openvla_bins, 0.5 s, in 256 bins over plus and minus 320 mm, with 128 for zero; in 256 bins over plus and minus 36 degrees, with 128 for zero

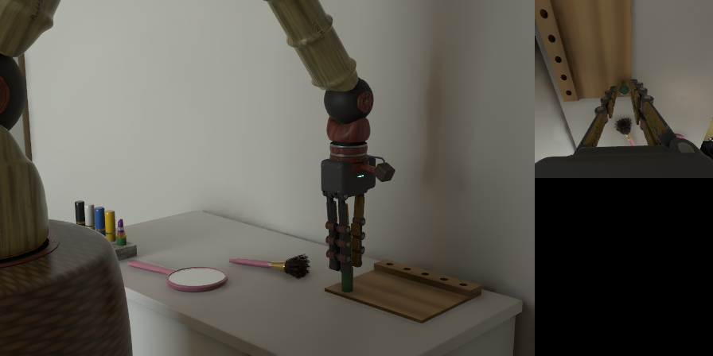R 142 140 1310, 2 98 21, -73 16 -67, 28. Base. Camera 477, -1 -98 -21

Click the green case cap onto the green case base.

128 134 130 128 128 128 55 128 128 128
